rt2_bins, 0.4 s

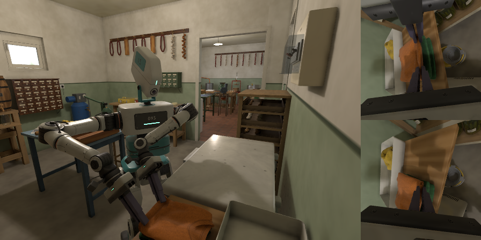R 631 -199 900, 58 40 -71, -56 -43 -70, 7. L 561 -106 904, 76 7 -65, -56 -43 -71, 7. Base. Camera 1145 -311 1388, -87 44 -24, 45 89 -1

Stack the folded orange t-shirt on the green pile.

0 126 125 124 128 128 128 245 126 125 125 128 128 128 242 128 128 128
